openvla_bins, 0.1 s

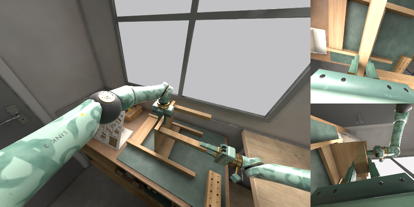R 230 212 510, -89 -28 37, -6 -72 -69, 32. L 43 109 626, -1 81 59, 89 28 -37, 20. Base. Head 3 36. Camera 734, 0 -80 -59

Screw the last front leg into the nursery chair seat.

128 128 128 89 116 144 50 128 128 128 128 128 128 0 128 128 128 128 128
